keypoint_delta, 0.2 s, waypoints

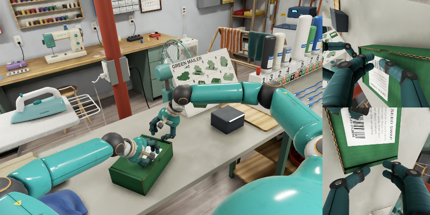R -61 571 778, -44 87 24, -76 -50 42, 26, tips 0 -21 145, 12 21 147, -12 21 147. L -84 577 665, 42 70 58, -41 72 -56, 9, tips 0 14 145, 12 -12 147, -12 -12 147. Base. Camera 674, -5 49 87, 100 9 0

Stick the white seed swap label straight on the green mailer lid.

R509479500536523480469481517t500467501i500512500m500512500 L497476490484527477516473521t500526501i500486500m500486500 B500500500
